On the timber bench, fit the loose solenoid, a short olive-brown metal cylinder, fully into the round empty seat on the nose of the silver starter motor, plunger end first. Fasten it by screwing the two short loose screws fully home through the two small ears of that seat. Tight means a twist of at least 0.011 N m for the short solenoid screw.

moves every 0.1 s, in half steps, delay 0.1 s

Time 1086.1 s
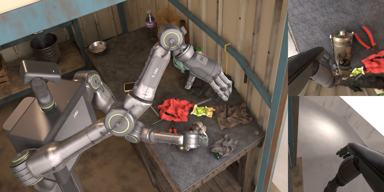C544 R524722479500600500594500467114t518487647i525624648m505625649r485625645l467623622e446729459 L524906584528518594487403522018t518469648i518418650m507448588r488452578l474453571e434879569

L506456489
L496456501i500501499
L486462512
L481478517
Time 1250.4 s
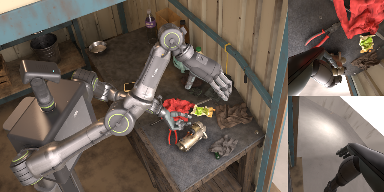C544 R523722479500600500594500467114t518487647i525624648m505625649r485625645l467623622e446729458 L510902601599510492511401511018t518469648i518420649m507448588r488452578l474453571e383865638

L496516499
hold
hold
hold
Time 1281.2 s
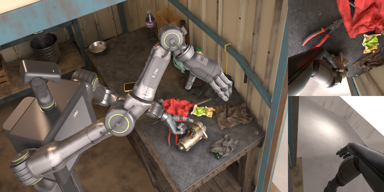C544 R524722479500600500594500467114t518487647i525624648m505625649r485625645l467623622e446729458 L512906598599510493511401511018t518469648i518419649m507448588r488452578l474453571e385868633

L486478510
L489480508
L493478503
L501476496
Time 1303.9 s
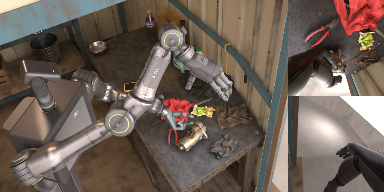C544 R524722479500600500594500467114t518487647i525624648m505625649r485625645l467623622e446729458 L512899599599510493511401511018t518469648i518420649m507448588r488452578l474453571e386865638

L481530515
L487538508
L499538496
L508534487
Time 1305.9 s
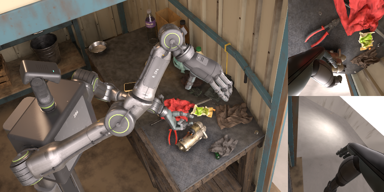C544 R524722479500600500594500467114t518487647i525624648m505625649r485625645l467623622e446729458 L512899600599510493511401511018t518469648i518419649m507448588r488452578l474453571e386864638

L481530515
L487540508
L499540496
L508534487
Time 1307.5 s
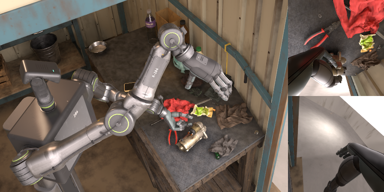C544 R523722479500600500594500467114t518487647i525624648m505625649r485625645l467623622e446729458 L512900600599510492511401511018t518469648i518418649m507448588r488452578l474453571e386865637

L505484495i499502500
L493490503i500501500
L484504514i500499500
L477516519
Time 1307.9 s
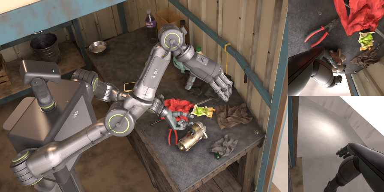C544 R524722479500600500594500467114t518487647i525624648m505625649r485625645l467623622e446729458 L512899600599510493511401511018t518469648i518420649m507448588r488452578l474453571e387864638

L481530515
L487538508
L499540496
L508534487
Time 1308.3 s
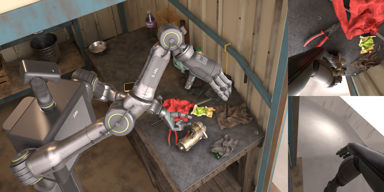C544 R523722479500600500594500467114t518487647i525624648m505625649r485625645l467623622e446729458 L510905602599510493511401511018t518469648i518419649m507448588r488452578l474453571e383866637

L515518480
L515502482
L508488489
L498478498
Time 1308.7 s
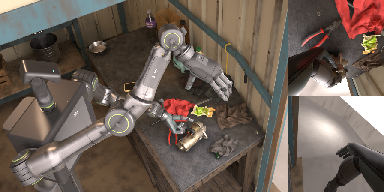C544 R524722479500600500594500467114t518487647i525624648m505625649r485625645l467623622e446729458 L513907599599510493511401511018t518469648i518419649m507448588r488452578l474453571e385869633

L491476507
L486478510
L489480508i500501500
L493478503i500502500
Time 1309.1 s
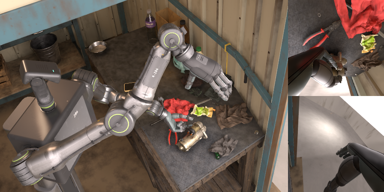C544 R523722479500600500594500467114t518487647i525624648m505625649r485625645l467623622e446729458 L511903600599510493511401511018t518469648i518418649m507448588r488452578l474453571e385866636

L501478496
L505474491
L510474487i500505499
L512476486i500507499
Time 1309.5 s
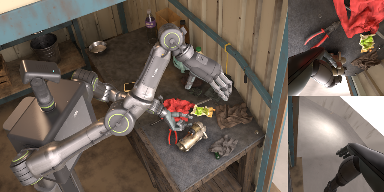C544 R523722479500600500594500467114t518487647i525624648m505625649r485625645l467623622e446729458 L512900600599511493511401511019t518469648i518416650m507448588r488452578l474453571e386865637

L507482493
L495490503i500501500
L484504514i500499500
L479516519
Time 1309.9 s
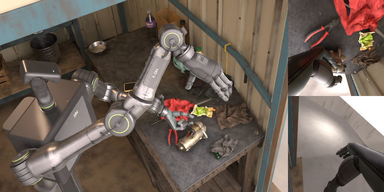C544 R524722478500600500594500467114t518487647i525624648m505625649r485625645l467623622e446729458 L512899600599510493511401511017t518469648i518420649m507448588r488452578l474453571e387864638

L481530515
L486536510
L491530503
hold
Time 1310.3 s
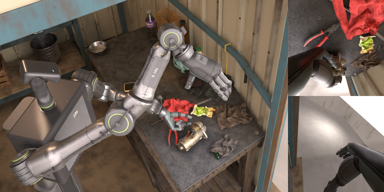C544 R523722479500600500594500467114t518487647i525624648m505625649r485625645l467623622e446729458 L510904602599510493511401511018t518469648i518420649m507448588r488452578l474453571e383865637

hold
hold
hold
L503506492
L510514485
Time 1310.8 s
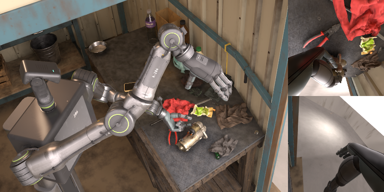C544 R523722479500600500594500467114t518487647i525624648m505625649r485625645l467623622e446729458 L510905602599510493511401511018t518469648i518420649m507448588r488452578l474453571e383866637

L515512480
L515502480
L508488487
L500480498
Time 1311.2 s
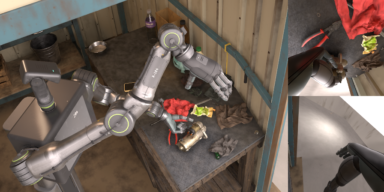C544 R524722479500600500594500467114t518487647i525624648m505625649r485625645l467623622e446729458 L513907599599510493511401511018t518469648i518420649m507448588r488452578l474453571e385869633

L491476507
L486478510
L489478508
L493478503
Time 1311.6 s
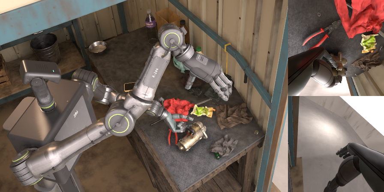C544 R523722479500600500594500467114t518487647i525624648m505625649r485625645l467623622e446729458 L512904600599510493511401511018t518469648i518418649m507448588r488452578l474453571e385866636

L500478498
L505476491
L510474487i500505499
L512476486
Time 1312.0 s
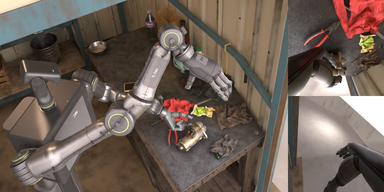C544 R523722479500600500594500467114t518487647i525624648m505625649r485625645l467623622e446729458 L511901600599511493511401511020t518469648i518415650m507448588r488452578l474453571e386865637

L507480493i500506499
L495490503i500501500
L484504514i500499500
L479518519
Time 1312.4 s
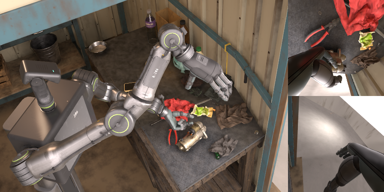C544 R524722478500600500594500467114t518487647i525624648m505625649r485625645l467623622e446729458 L513898599599510493511401511017t518469648i518421649m507448588r488452578l474453571e387864638

L481530515
L487538508
L499538496
L508534487
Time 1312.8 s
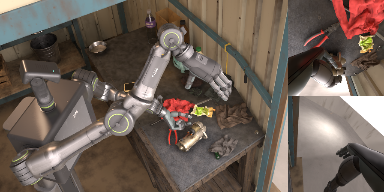C544 R523722479500600500594500467114t518487647i525624648m505625649r485625645l467623622e446729458 L510904602599510493511401511018t518469648i518420649m507448588r488452578l474453571e383866637

L515518480
L515504482
L506488489
L498478498
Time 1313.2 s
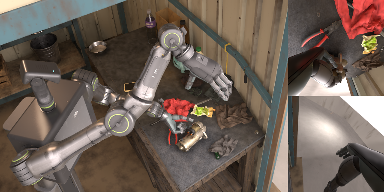C544 R524722479500600500594500467114t518487647i525624648m505625649r485625645l467623622e446729458 L513907599599510493511401511018t518469648i518420649m507448588r488452578l474453571e385869633

L491476505
L488478510
L489480508
L493478505
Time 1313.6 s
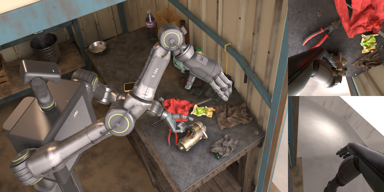C544 R523722479500600500594500467114t518487647i525624648m505625649r485625645l467623622e446729458 L512904600599510493511401511018t518469648i518418649m507448588r488452578l474453571e385866636

L500476498
L505474491i500502500
L510474485i500504500
L510478485i499505500
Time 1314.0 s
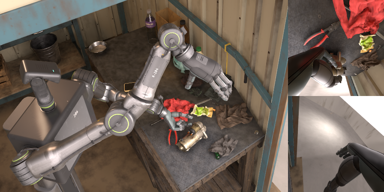C544 R523722479500600500594500467114t518487647i525624648m505625649r485625645l467623622e446729458 L512901600599510492511401511018t518469648i518418649m507448588r488452578l474453571e386865637

L503484494i499501500
L493490503
L484502514i500499500
L479516519
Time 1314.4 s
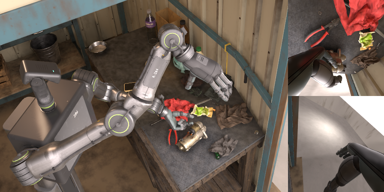C544 R524722478500600500594500467114t518487647i525624648m505625649r485625645l467623622e446729458 L513899599599510493511401511018t518469648i518420649m507448588r488452578l474453571e387864638

L481530515
L489540508
L499540496
L508534487
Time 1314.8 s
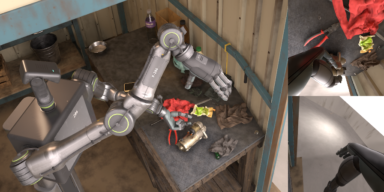C544 R523722479500600500594500467114t518487647i525624648m505625649r485625645l467623622e446729458 L510904602599510493511401511018t518469648i518419649m507448588r488452578l474453571e383865637

L513518480
L515502480
L508488489
L498478498
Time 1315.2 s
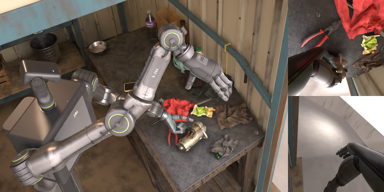C544 R524722479500600500594500467114t518487647i525624648m505625649r485625645l467623622e446729458 L513907599599510493511401511018t518469648i518419649m507448588r488452578l474453571e385869633

L491476507
L486478510
L489480508
L493478503i500502499
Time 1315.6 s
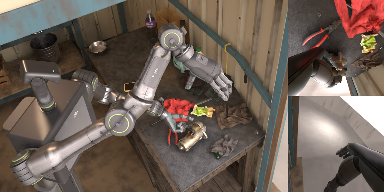C544 R523722479500600500594500467114t518487647i525624648m505625649r485625645l467623622e446729458 L512904600599510493511401511018t518469648i518418650m507448588r488452578l474453571e385866636

L501476496
L505474491i500503499
L510474487
L512476486i500506499
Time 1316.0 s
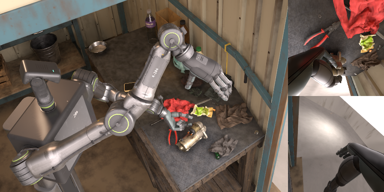C544 R523722479500600500594500467114t518487647i525624648m505625649r485625645l467623622e446729458 L512901600599510493511401511019t518469648i518417649m507448588r488452578l474453571e386865637

L505484495i500502500
L495490503i500500501
L484504514i500499500
L477518519
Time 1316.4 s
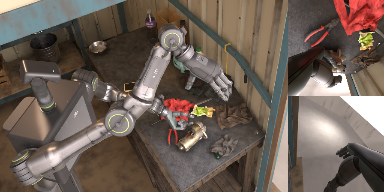C544 R524722478500600500594500467114t518487647i525624648m505625649r485625645l467623622e446729458 L513898599599510493511401511018t518469648i518419650m507448588r488452578l474453571e387864638

L479530515
L486536510
L493528503
hold
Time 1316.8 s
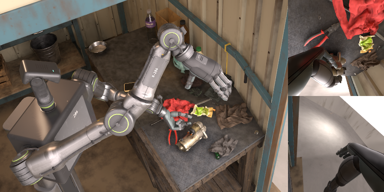C544 R523722479500600500594500467114t518487647i525624648m505625649r485625645l467623622e446729458 L510903602599510493511401511018t518469648i518420649m507448588r488452578l474453571e383865637

hold
hold
L496498499
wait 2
L505508493
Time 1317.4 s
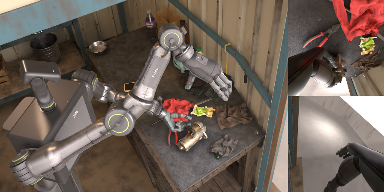C544 R523722479500600500594500467114t518487647i525624648m505625649r485625645l467623622e446729458 L510905602599510493511401511018t518469648i518420649m507448588r488452578l474453571e383865637

L510516485
L515514480
L515502480
L508488487
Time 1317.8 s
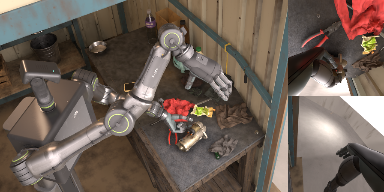C544 R524722479500600500594500467114t518487647i525624648m505625649r485625645l467623622e446729458 L512907600599510493511401511018t518469648i518420649m507448588r488452578l474453571e385868633

L499478496
L491476507
L486478510
L489478508i500501500
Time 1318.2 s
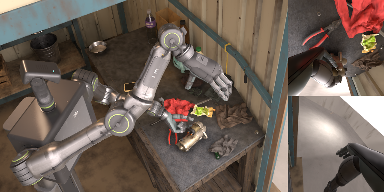C544 R524722479500600500594500467114t518487647i525624648m505625649r485625645l467623622e446729458 L512904600599510493511401511018t518469648i518419649m507448588r488452578l474453571e385867635

L493478503
L500476498
L505476493
L510476487
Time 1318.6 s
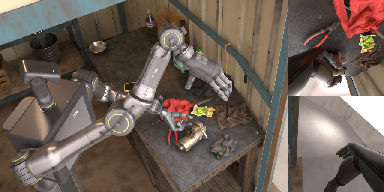C544 R524722479500600500594500467114t518487647i525624648m505625649r485625645l467623622e446729458 L511901600599511493511401510020t518469648i518416650m507448588r488452578l474453571e385865637

L510476485i500505500
L505480493i500507499
L498486502i500509499
L488500512i500511498
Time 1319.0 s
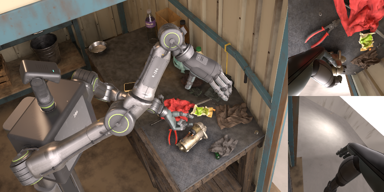C544 R524722479500600500594500467114t518487647i525624648m505625649r485625645l467623622e446729458 L512899599599511493512401511022t518469648i517412650m507448588r488452578l474453571e387865638

L483512516i501513498
L484526514i501515497
L487534506i501516497
L496540497i500503499
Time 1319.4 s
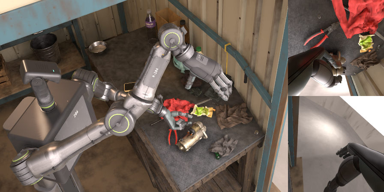C544 R523722479500600500594500467114t518487647i525624648m505625649r485625645l467623622e446729458 L510902602599510492511401511015t518469648i518425648m507448588r488452578l474453571e384865638

L508534489i500495501
L515520482
L515504482i500495501
L506490487
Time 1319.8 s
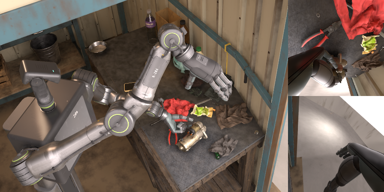C544 R524722479500600500594500467114t518487647i525624648m505625649r485625645l467623622e446729458 L513907600599510493510401511017t518469648i519421649m507448588r488452578l474453571e385868633

L499478496
L491476505
L486478510
L489480508i499501500
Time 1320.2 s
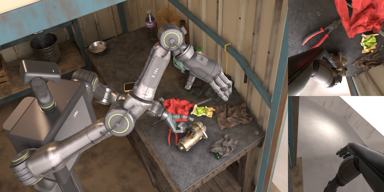C544 R523722479500600500594500467114t518487647i525624648m505625649r485625645l467623622e446729458 L512904600599510493511401511018t518469648i518418649m507448588r488452578l474453571e385867635

L493478505
L500476498i499501500
L505474491
L510474487i500505499
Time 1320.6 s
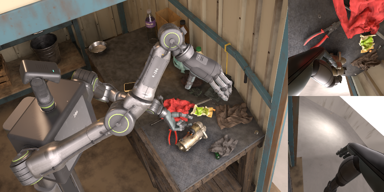C544 R524722479500600500594500467114t518487647i525624648m505625649r485625645l467623622e446729458 L511901600599511493511401511020t518469648i517414650m507448588r488452578l474453571e385865637

L512476486i501507499
L507482493i501507499
L495490503i500501500
L484504514
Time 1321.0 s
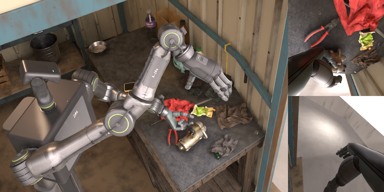C544 R524722478500600500594500467114t518487647i525624648m505625649r485625645l467623622e446729458 L513899599599510493511401511017t518469648i518421649m507448588r488452578l474453571e387865638

L477516519i500498500
L479530515
L487538508
L499540496
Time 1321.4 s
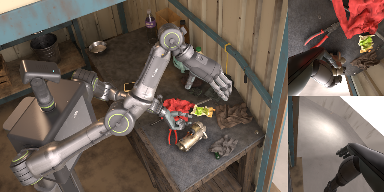C544 R523722479500600500594500467114t518487647i525624648m505625649r485625645l467623622e446729458 L510903602599510492511401511018t518469648i518419649m507448588r488452578l474453571e384865638

L510534487
L515518480
L515502482
L506488489
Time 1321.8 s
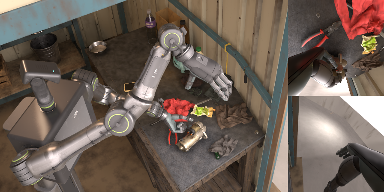C544 R524722479500600500594500467114t518487647i525624648m505625649r485625645l467623622e446729458 L512907600599510493510401511018t518469648i518419649m507448588r488452578l474453571e385868633

L498478498
L491476505
L486478510
L489480508
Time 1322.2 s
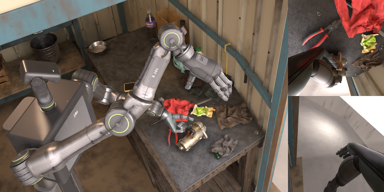C544 R523722479500600500594500467114t518487647i525624648m505625649r485625645l467623622e446729458 L512904600599510493511401511018t518469648i518418649m507448588r488452578l474453571e385867635

L493478503i499502500
L501478496i499501500
L505476491
L512474488i500504499
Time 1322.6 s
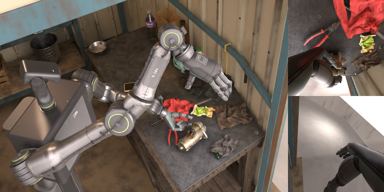C544 R523722479500600500594500467114t518487647i525624648m505625649r485625645l467623622e446729458 L511901600599511493511401511020t518469648i517415650m507448588r488452578l474453571e385865637

L512476486
L507480493i501507499
L498486502i501508499
L488498512i501511498
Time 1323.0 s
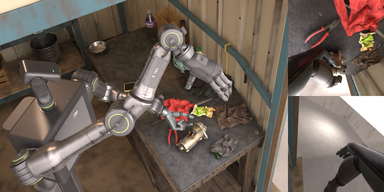C544 R524722479500600500594500467114t518487647i525624648m505625649r485625645l467623622e446729458 L512899599599511493512401511021t518469648i517412650m507448588r488452578l474453571e387865638

L483512518i501513498
L484526514i502515497
L487532508i502516497
L494528501i501507499
